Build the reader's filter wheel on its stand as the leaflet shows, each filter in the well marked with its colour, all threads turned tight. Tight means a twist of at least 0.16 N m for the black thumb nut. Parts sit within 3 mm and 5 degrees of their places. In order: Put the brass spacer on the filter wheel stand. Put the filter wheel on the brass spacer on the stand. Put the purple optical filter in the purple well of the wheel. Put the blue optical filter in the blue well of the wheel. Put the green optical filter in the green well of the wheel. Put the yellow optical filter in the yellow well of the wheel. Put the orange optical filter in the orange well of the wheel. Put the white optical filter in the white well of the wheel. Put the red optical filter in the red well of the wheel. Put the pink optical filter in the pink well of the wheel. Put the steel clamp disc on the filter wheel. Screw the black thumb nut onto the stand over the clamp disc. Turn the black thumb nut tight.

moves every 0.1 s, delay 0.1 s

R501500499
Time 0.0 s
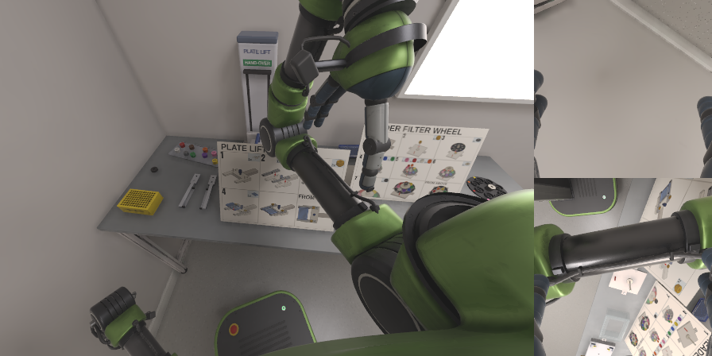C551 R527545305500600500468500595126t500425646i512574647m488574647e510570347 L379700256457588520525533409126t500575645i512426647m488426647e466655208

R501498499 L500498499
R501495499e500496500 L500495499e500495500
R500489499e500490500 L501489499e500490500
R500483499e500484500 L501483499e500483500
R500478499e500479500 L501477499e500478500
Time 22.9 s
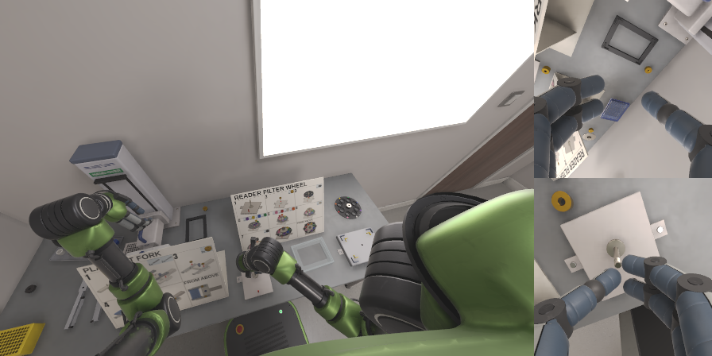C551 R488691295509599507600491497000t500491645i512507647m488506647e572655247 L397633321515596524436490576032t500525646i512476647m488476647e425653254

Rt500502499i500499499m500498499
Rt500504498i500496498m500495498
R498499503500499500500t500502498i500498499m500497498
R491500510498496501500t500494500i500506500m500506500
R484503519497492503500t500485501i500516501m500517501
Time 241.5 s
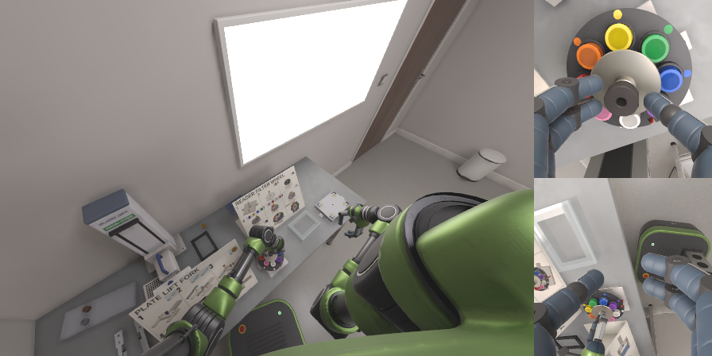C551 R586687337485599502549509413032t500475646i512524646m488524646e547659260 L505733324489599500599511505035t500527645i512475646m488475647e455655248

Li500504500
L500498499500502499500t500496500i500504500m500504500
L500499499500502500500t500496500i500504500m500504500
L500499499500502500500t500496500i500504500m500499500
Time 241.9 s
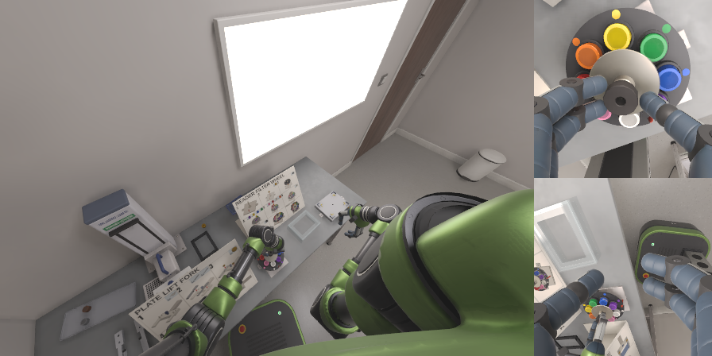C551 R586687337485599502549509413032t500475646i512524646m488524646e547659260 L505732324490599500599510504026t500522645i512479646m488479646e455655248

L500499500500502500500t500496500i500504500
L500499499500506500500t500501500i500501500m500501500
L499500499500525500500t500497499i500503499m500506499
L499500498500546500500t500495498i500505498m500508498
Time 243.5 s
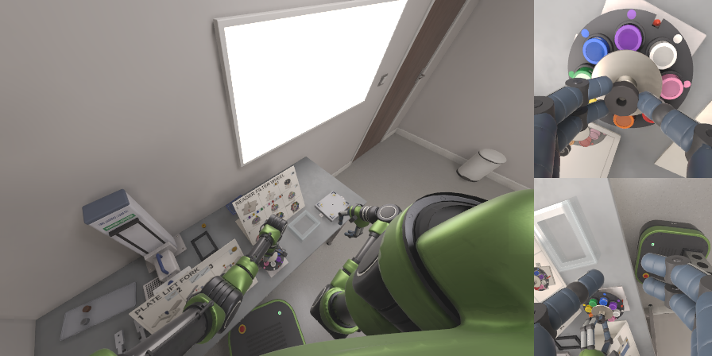C551 R586687337485599502549509413032t500475646i512524646m488524646e547659260 L504733324509599508432512428021t500520645i512483646m488481646e467648263

L499499502501577501500
L499499502502577501500
L500499502502578501500
L500499502502578501500
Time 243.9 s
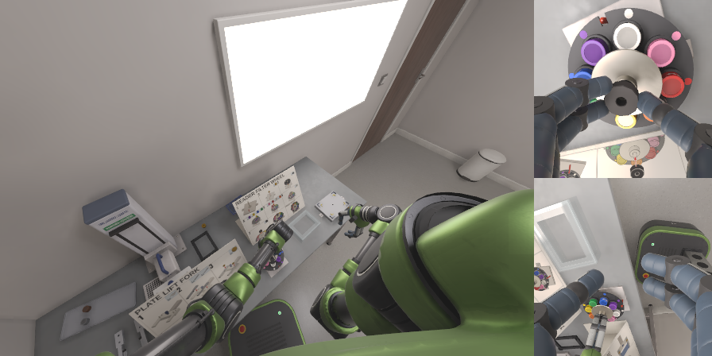C551 R586687337485599502549509413032t500475646i512524646m488524646e547659260 L504733324512599499401512502021t500520645i512483646m488481646e466651256

L501499502502578501500
L501499501502577501500
L502499501502577500500
L502499500502577500500
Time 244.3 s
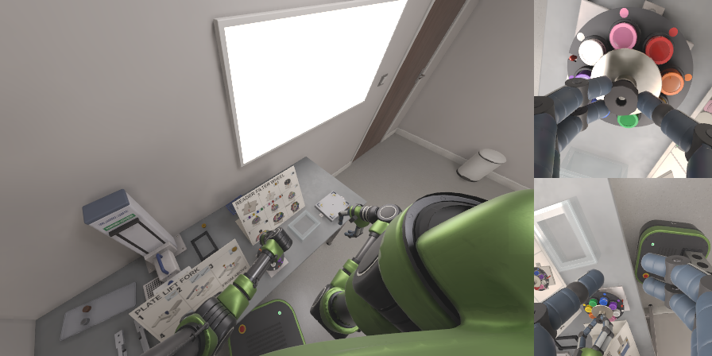C551 R586687337485599502549509413032t500475646i512524646m488524646e547659260 L504733324507599491435512575021t500519645i512482646m488481646e461654248

L502499500502575499500
L502499500502571499500
L501499500502553499500
L501499500502532499500
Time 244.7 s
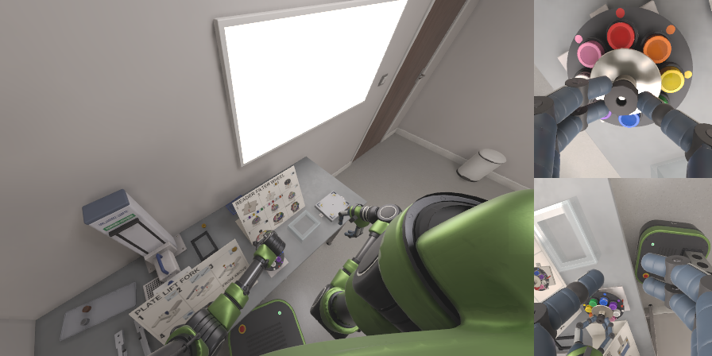C551 R587687337485599502549509413032t500475646i512524646m488524646e547659260 L504733324499599488510512599020t500519645i512482646m488481646e456656243

hold
hold
hold
hold
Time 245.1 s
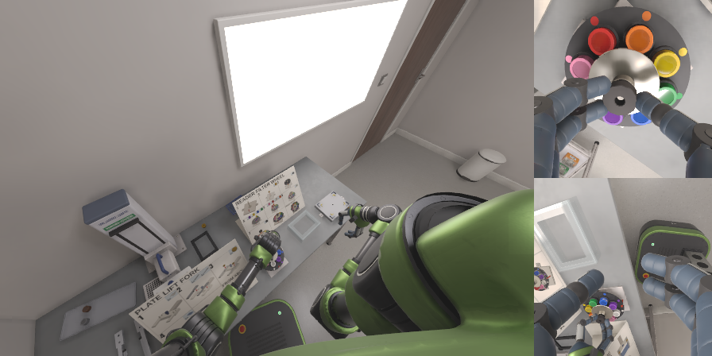C551 R587687337485599502549509413032t500475646i512524646m488524646e547659260 L505733325497599490529510595020t500518644i512481646m488480646e455656243

L500499499500499500500t500496499i500504499m500505499
L500499499500498500500t500499500i500501500m500501500
Lt500501500i500499500m500499500
L500499499500494500500t500503500i500497500m500498500
L499499498499476500500t500504500i500496500m500497500
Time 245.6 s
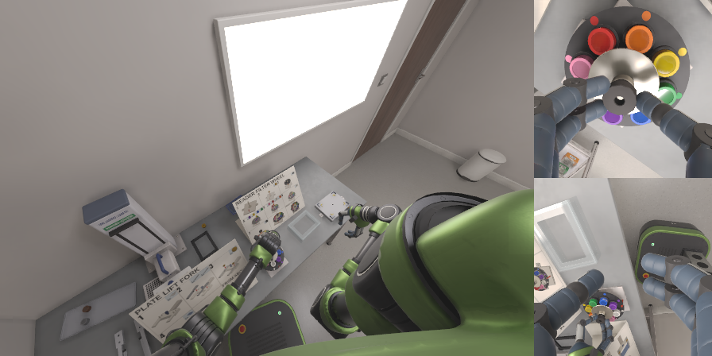C551 R586687337485599502549509413032t500475646i512524646m488524646e547659260 L505733325497599490528510596023t500520645i512480646m488479647e455656243

L498500498499455500500t500504500m500497500
L497500498500437500500i500498500
L497499499500428501500t500502500i500498500
L498499499501424501500t500502500
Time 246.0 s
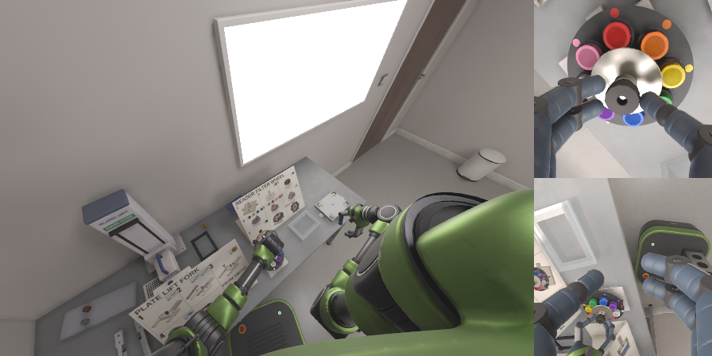C551 R586687337485599502549509413032t500475646i512524646m488524646e547659260 L504733324503599488482512598031t500524645i512476646m488476647e458655245

L498499499501423501500
L498499499501423501500i500499500
L498498499500423501500t500501501m500499500
L498498498500423501500
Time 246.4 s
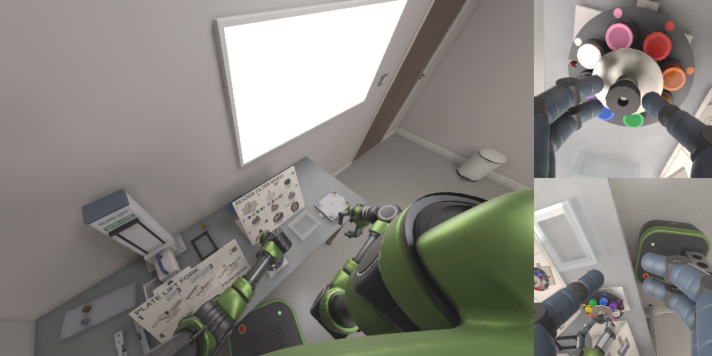C551 R586687337485599502549509413032t500475646i512524646m488524646e547659260 L504733324510599494415512552033t500525645i512475647m488475647e464652252

L498499497499423501500
L499499497499423501500
L499499497499423501500
L500498497499423501500
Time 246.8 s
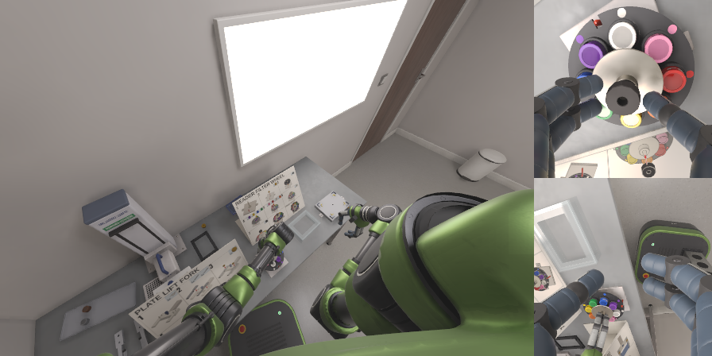C551 R586687337485599502549509413032t500475646i512524646m488524646e547659260 L504733324511599504405512472035t500526646i512475647m488474647e467649260

L500499497499423500500
L500499497499423500500
L500499498499423500500
L500499499499423499500
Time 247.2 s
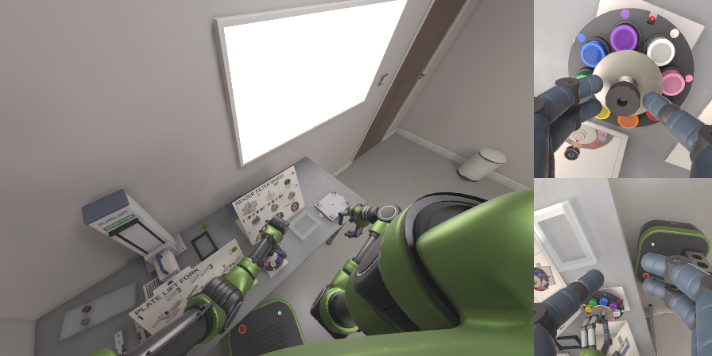C551 R586687337485599502549509413032t500475646i512524646m488524646e547659260 L504733324504599511458511410035t500526646i512475647m488474647e466647264

L501499499499423499500
L501499499499423499500
L501499498499423499500
L500499499500423499500
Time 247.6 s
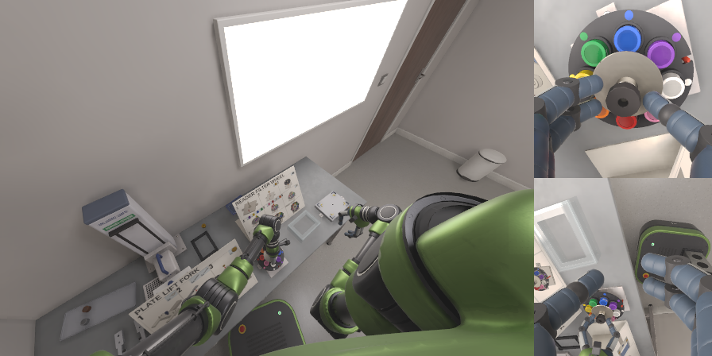C551 R586687337485599502549509413032t500475646i512524646m488524646e547659260 L505733324495599510538511408035t500526646i512475647m488474647e461650260

L500499499500423499500
L500499500500423499500
L500499500500427499500
L500499499500446499500
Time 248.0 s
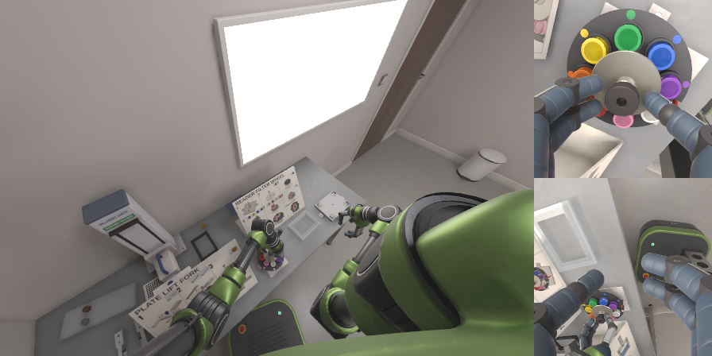C551 R586687337485599502549509413032t500475646i512524646m488524646e547659260 L505733324489599503594511467035t500526646i512475647m488474647e457654252

L501499499501469499500
hold
hold
L499500499
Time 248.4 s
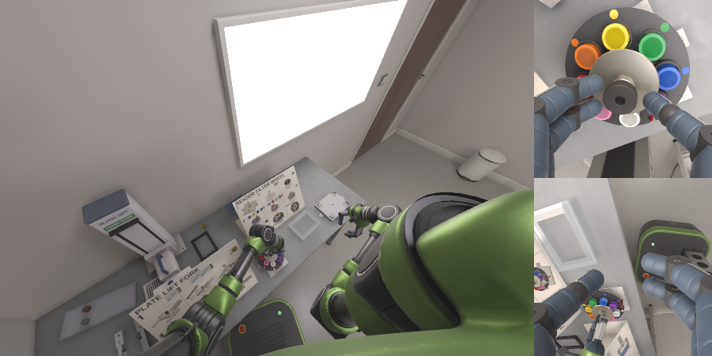C551 R586687337485599502549509413032t500475646i512524646m488524646e547659260 L505733324490599499599510504035t500526646i512475647m488474647e455655249

hold
Lt500494500i500505500m500505500
L498500499500501500500
L498500499500502501500t500494500i500505500m500505500
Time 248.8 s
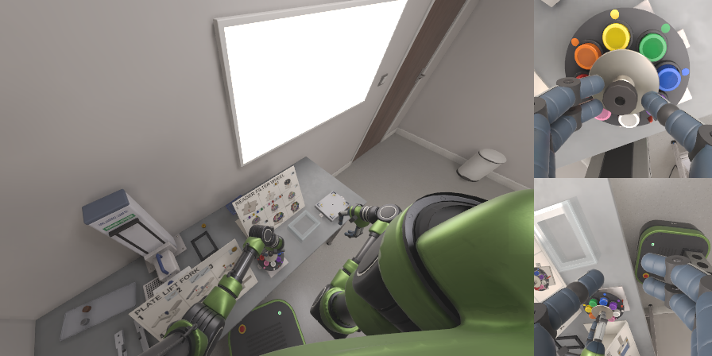C551 R586687337485599502549509413032t500475646i512524646m488524646e547659260 L505733324490599500599510504027t500522646i512478647m488478647e455655249

Lt500494500i500505500m500505500
L499499499501502500500t500499500i500505500m500505500
L499499499501502500500i500501500m500505500
L499500499500502500500t500495498i500502499m500502499
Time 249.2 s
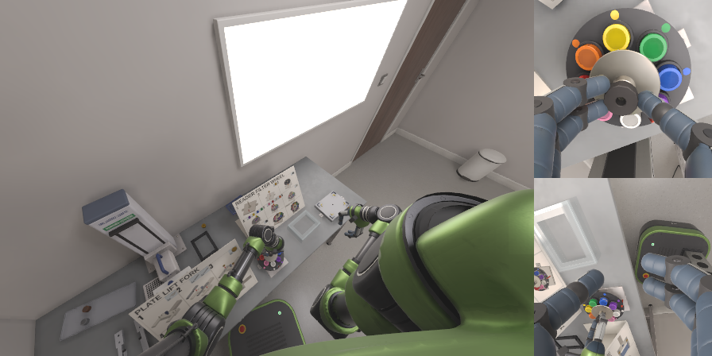C551 R586687337485599502549509413032t500475646i512524646m488524646e547659260 L504733324489599500599511502023t500521646i512481647m488481647e455655249

L499500499500502500500t500490497i500505498m500504498
L499500499500514500500t500487495i500508497m500506497
L499499498500536500500t500488496m500507498
L498499498500557500500
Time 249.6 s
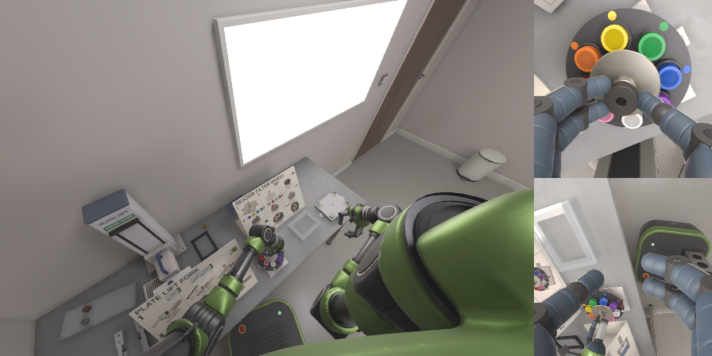C551 R586687337485599502549509413032t500475646i512524646m488524646e547659260 L505733324489599502599511489020t500519645i512481646m488482646e456655250

L498499498500570500500
L497499498499575500500
L497499498499576500500
L497499498499577500500
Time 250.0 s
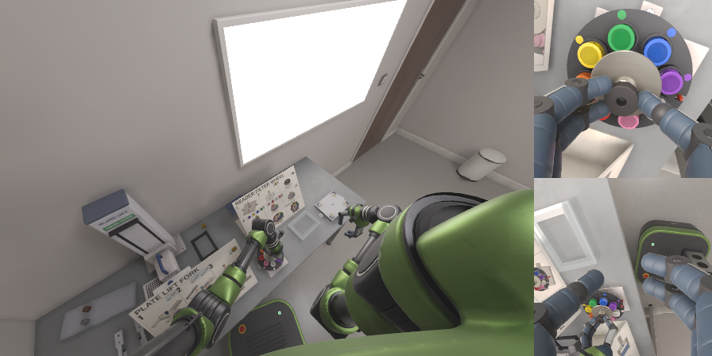C551 R586687337485599502549509413032t500475646i512524646m488524646e547659260 L504733324493599509563512423020t500520646i512482646m488483646e459651258

L497499499499577501500
L497499499499577501500
L497499500499577501500
L497499500499576501500
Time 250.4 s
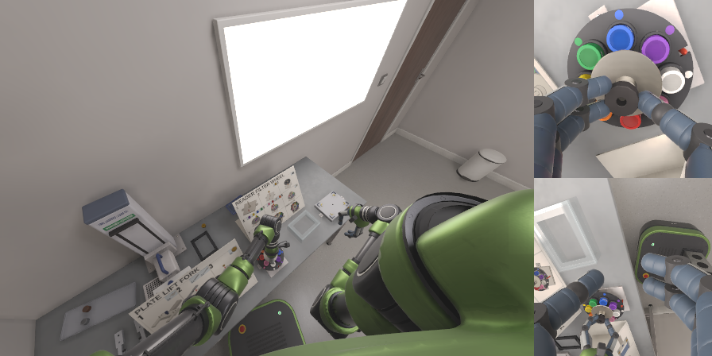C551 R586687337485599502549509413032t500475646i512524646m488524646e547659260 L504733324502599511485512402020t500520646i512482646m488483646e465648264

L497499501499577501500
L497499501500577502500
L497499502500577502500
L498499502501577501500
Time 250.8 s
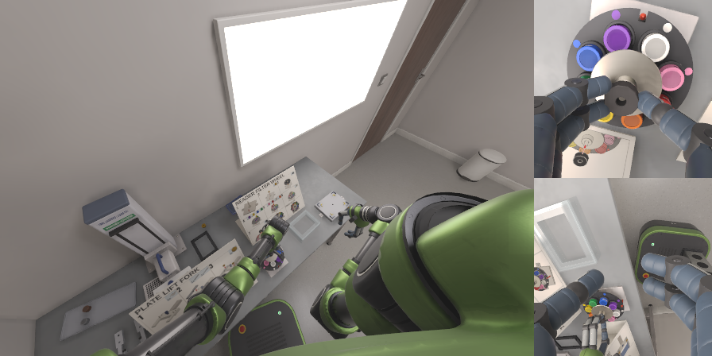C551 R586687337485599502549509413032t500475646i512524646m488524646e547659260 L504733324509599506418511444020t500519646i512482646m488483646e468648262

L498499502500577501500
L499499502501577501500
L499499502501577501500
L500499502501577501500
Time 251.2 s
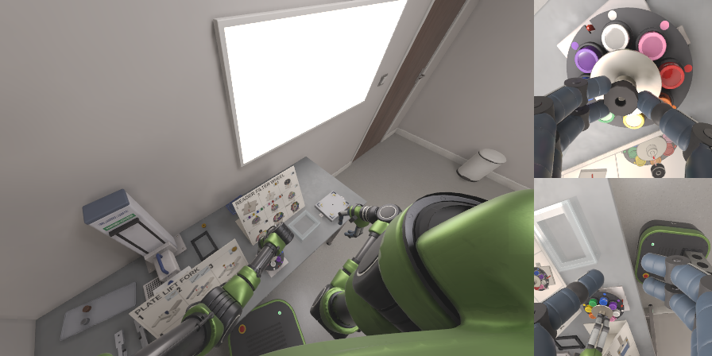C551 R586687337485599502549509413032t500475646i512524646m488524646e547659260 L504733324511599497404511524020t500519645i512481646m488482647e465651255

L501499502501577501500
L501499501501577501500
L501499501501576500500
L501499500501575499500
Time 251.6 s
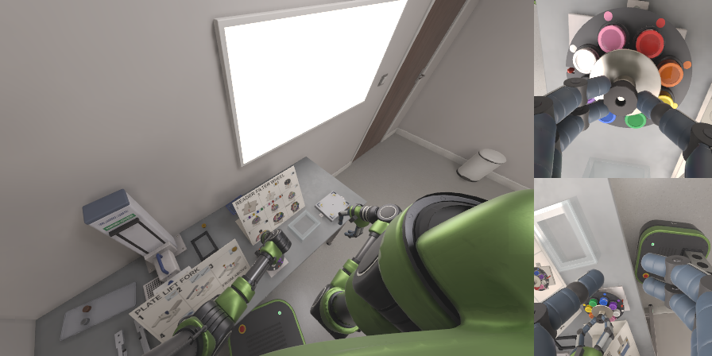C551 R586687337485599502549509413032t500475646i512524646m488524646e547659260 L504733325504599489453511588020t500519645i512481646m488482647e460655248

L501499500501573499500
L501499500502563499500
L500499500502542499500
L500499500502522500500
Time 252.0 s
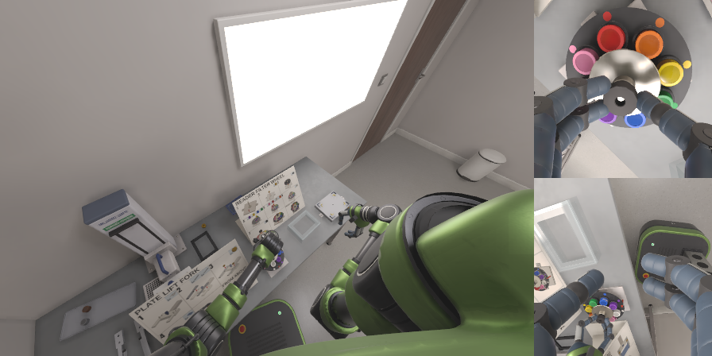C551 R586687337485599502549509413032t500475646i512524646m488524646e547659260 L504733325497599489521511597020t500518645i512481646m488482647e456656243

Lm500508497
hold
hold
L499499499t500492497i500507498m500507497
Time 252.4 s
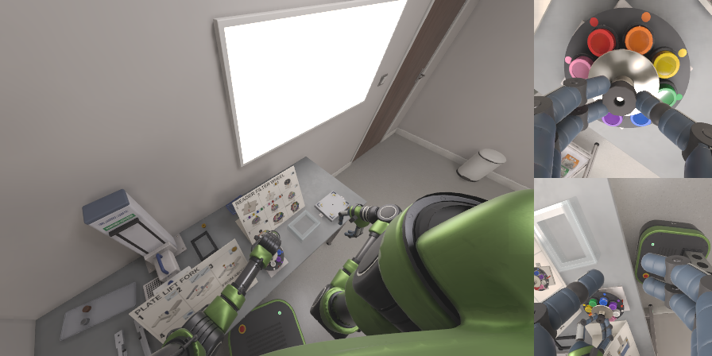C551 R586687337485599502549509413032t500475646i512524646m488524646e547659260 L504733325496599490528510595020t500518645i512481646m488481647e455656243

L499499499500499499500t500497499i500503499m500503499
L499499499500498499500t500501500i500499500m500500501
L499499498500494500500t500502500i500498500m500498500
L499499498500476500500t500503500i500497500m500497500
L498500497499456500500t500504500i500497500m500496500
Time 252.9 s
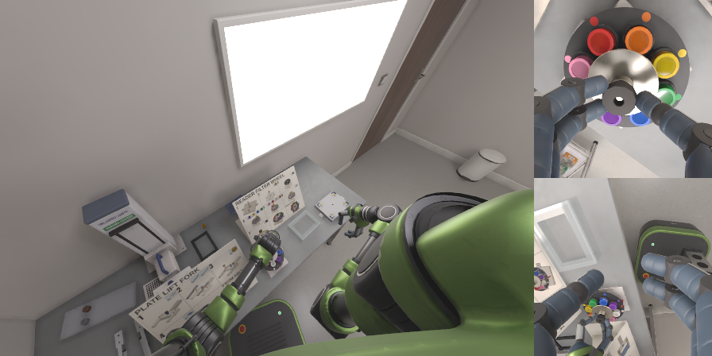C551 R586687337485599502549509413032t500475646i512524646m488524646e547659260 L504733325497599490525510596024t500520646i512478647m488479647e455656243

L498500497499437499500t500507500i500495500m500495500
L498500498500427500500t500507500i500498500m500497500
L498499499501421501500t500504500i500499500
L498498500501420501500t500501500
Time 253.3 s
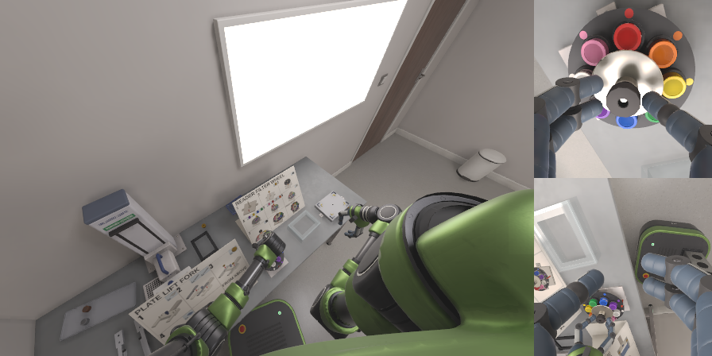C551 R586687337485599502549509413032t500475646i512524646m488524646e547659260 L504733324505599489462512592036t500527646i512475647m488475647e459655247

L498498499501419501500t500499500
L498498499500419501500
L498499497499419501500
L499499497499419501500
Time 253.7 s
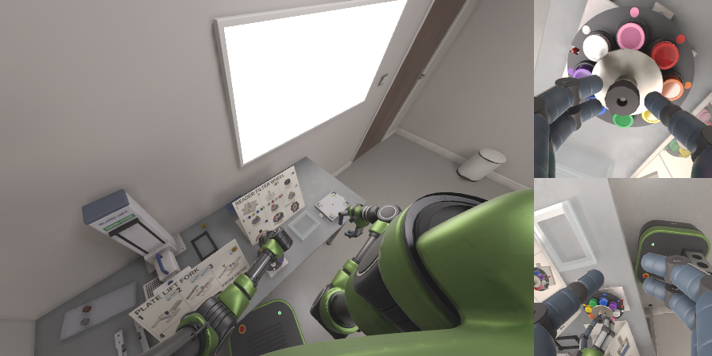C551 R586687337485599502549509413032t500475646i512524646m488524646e547659260 L504733324512599497405512529035t500527646i512475647m488475647e465651255

L499499496499420501500
L500499497498420501500
L499499497498420500500
L500499497498419500500
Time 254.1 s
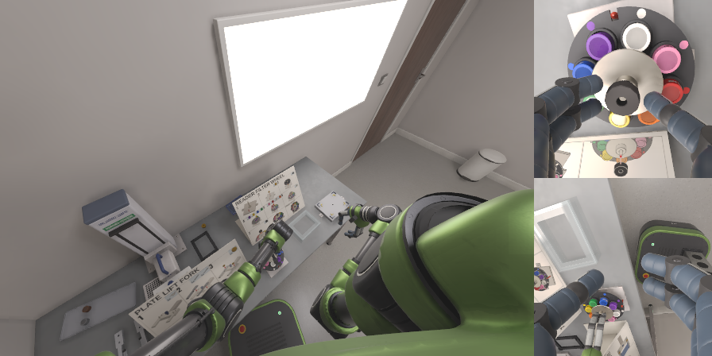C551 R586687337485599502549509413032t500475646i512524646m488524646e547659260 L504733324509599507417512445035t500527646i512475647m488474647e468648262

L500499497498419500500
L501498498499419500500
L501498498499419500500
L501499498499419499500
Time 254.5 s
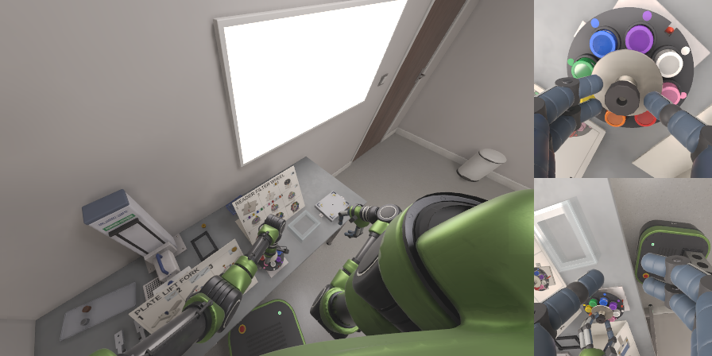C551 R586687337485599502549509413032t500475646i512524646m488524646e547659260 L504733324501599511489511401035t500527646i512475647m488474647e464648263

L501499498499419499500
L501499499500419499500
L501499499500420499500
L501499500500422499500
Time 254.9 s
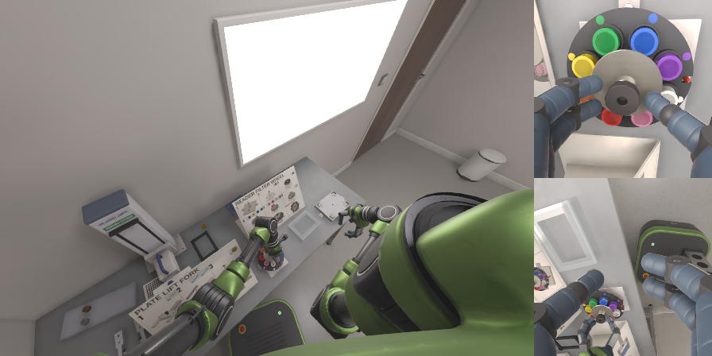C551 R586687337485599502549509413032t500475646i512524646m488524646e547659260 L504733324492599508569511429035t500527646i512475647m488474647e459652257

L501499500500441498500
hold
hold
L499500499
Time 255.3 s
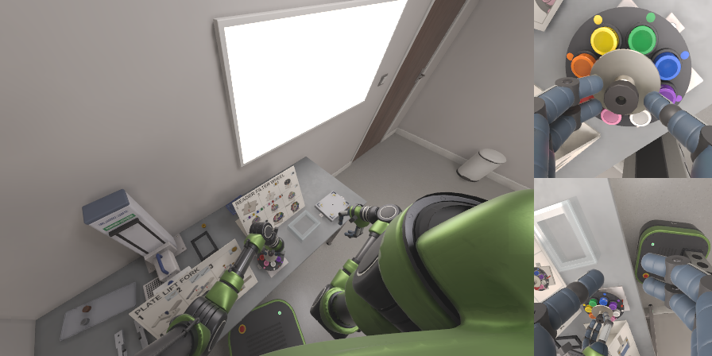C551 R586687337485599502549509413032t500475646i512524646m488524646e547659260 L505733324490599501598510481035t500527646i512475647m488474647e456654251

hold
hold
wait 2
L499499498
L498499498
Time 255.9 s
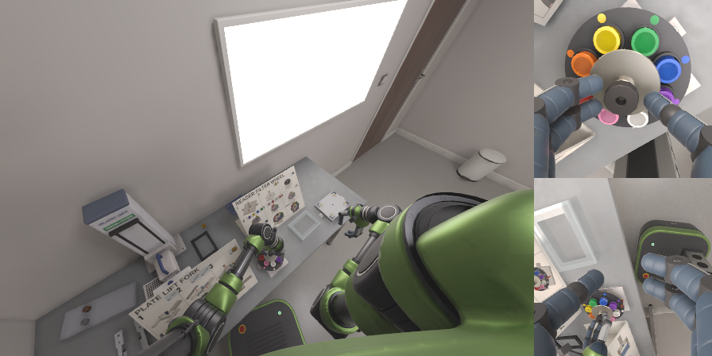C551 R586687337485599502549509413032t500475646i512524646m488524646e547659260 L505733324490600502598510483035t500527646i512475647m488474647e456654251

hold
hold
hold
L501499500500500501500t500496500i500503500m500504500
Lt500495500i500505500m500506500
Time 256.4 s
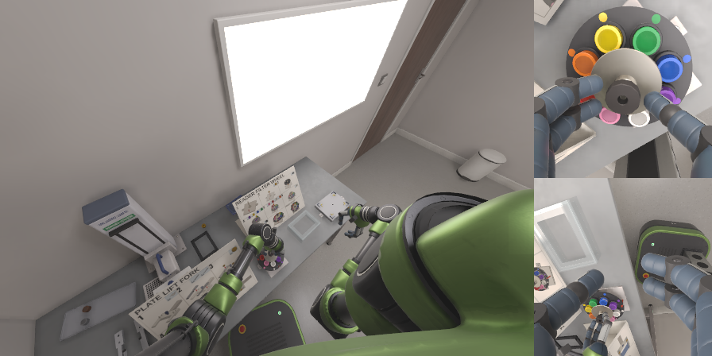C551 R586687337485599502549509413032t500475646i512524646m488524646e547659260 L504733324490600502598510483034t500526646i512475647m488475647e456654251

Lt500495500i500505500m500506500
L500499500501501500500t500495500i500505500m500506500
L500499499501502500500t500495500i500505500m500506500
Lt500499500i500505500m500501500
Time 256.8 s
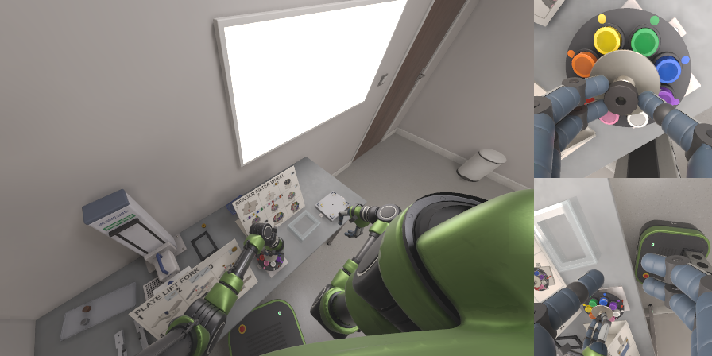C551 R586687337485599502549509413032t500475646i512524646m488524646e547659260 L505733324490599502598511482023t500521646i512480647m488481647e456654251

L500500499500502500500t500496498i500503499m500504498
L500500499500506500500t500493497i500505498m500507497
L499500499500526500500
L499499498500549500500m500506498
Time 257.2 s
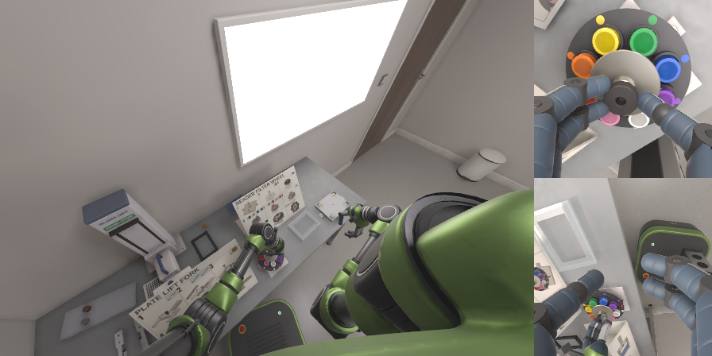C551 R586687337485599502549509413032t500475646i512524646m488524646e547659260 L505733324489599503596511475021t500520645i512481647m488482647e457654252

L498499498500567500500i500505498
L498499498499576500500t500492498i500505498m500506498
L498499498499579500500t500491497i500506498m500507498
L498499498499580500500t500490497
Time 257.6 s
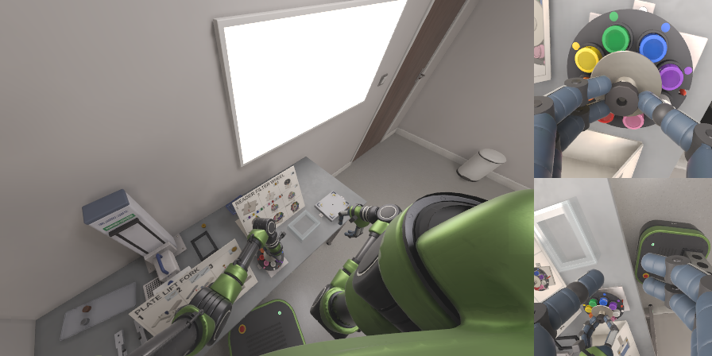C551 R586687337485599502549509413032t500475646i512524646m488524646e547659260 L504733324494599510552512416021t500520645i512482646m488483646e461651260

L498499499499580501500
L497499499499580501500
L497499500499580501500
L497499500499580501500
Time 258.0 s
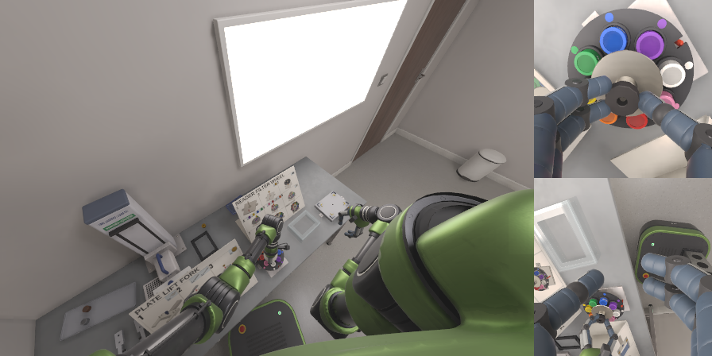C551 R586687337485599502549509413032t500475646i512524646m488524646e547659260 L504733324504599511470512405021t500520645i512482646m488483646e466647264

L498499501500581501500
L498499501500581501500
L498499501500581501500
L499499502501581502500
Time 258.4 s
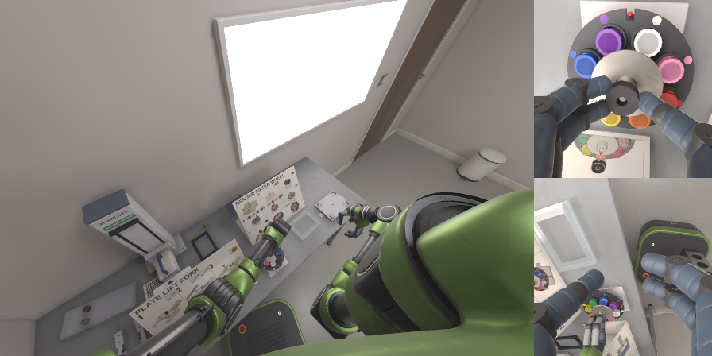C551 R586687337485599502549509413032t500475646i512524646m488524646e547659260 L504733324511599503408512462021t500520645i512482646m488483646e468648261

L499499502501581501500
L500499502501581501500
L500499502501580501500
L501499502502580500500
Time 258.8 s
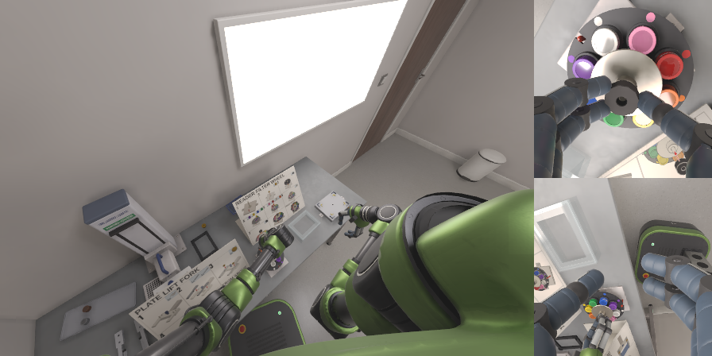C551 R586687337485599502549509413032t500475646i512524646m488524646e547659260 L504733324510599494412511547021t500520645i512482646m488483646e464652253

L501499501502580500500
L501499501501580500500
L501499500501577500500
L501499500501573499500
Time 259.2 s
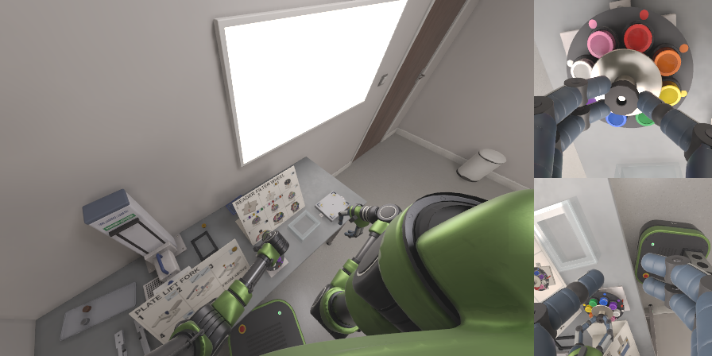C551 R587687337485599502549509413032t500475646i512524646m488524646e547659260 L504733325501599488479512597020t500520645i512481646m488483647e458655246

L501499500502556499500
L501499500502534499500
hold
L500499500t500494498i500506498m500505498
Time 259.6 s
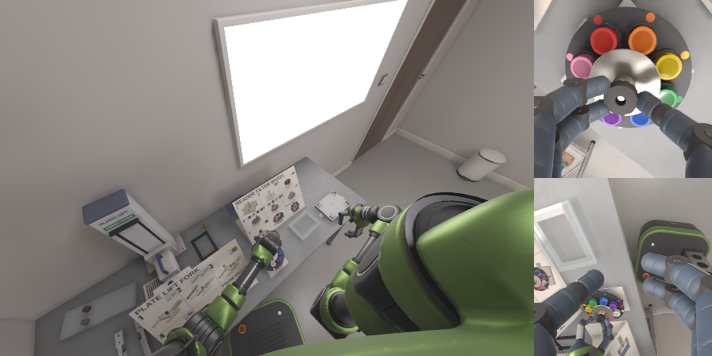C551 R587687337485599502549509413032t500475646i512524646m488524646e547659260 L505733325496599490527511596020t500519645i512481647m488482647e455656243

Lt500494498i500507498m500506498
Lt500493498i500508498m500507498
Lt500492497i500509497m500508497
Lt500495498i500506498m500505498
L499499499500499500500t500499500i500501500m500501500
L499499499500498500500t500501500i500499500m500499500
